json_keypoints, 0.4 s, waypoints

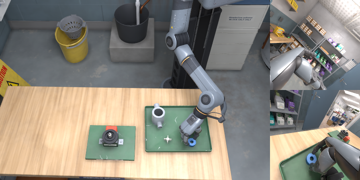R 548 -375 29, 18 3 -98, 14 -99 -1, 17, tips 15 22 123, 25 67 125, 6 44 72, -13 41 64. L 563 22 495, 25 -96 -12, -97 -25 -2, 96, tips 17 13 122, 29 -106 123, 6 -107 125, -18 -107 121. Base. Camera 1009 -779 1222, -55 18 -81, 34 94 -2
{"right": {"points": [526.2, -379.0, 146.8, 545.9, -356.7, 29.1, 551.0, -393.1, 28.8], "thumb": [15.4, 22.2, 123.3], "index": [25.3, 67.0, 124.6], "middle": [5.6, 43.8, 72.2], "ring": [-13.2, 40.7, 64.3]}, "left": {"points": [533.1, 137.5, 510.4, 507.2, 7.7, 494.4, 619.5, 36.9, 496.6], "thumb": [16.8, 12.6, 122.0], "index": [29.1, -106.0, 123.5], "middle": [5.6, -106.9, 124.6], "ring": [-18.0, -107.0, 121.0]}, "base": [0.0, 0.0, 0.000]}

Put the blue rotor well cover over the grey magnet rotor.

{"right": {"points": [510.4, -418.1, 183.9, 531.6, -404.3, 66.1, 534.0, -425.3, 66.0], "thumb": [19.4, 46.1, 117.3], "index": [23.3, 45.2, 117.2], "middle": [5.6, 43.9, 67.4], "ring": [-13.2, 40.7, 59.7]}, "left": {"points": [533.0, 137.3, 510.4, 507.1, 7.5, 494.3, 619.4, 36.7, 496.8]}, "base": [0.0, 0.0, -0.001]}
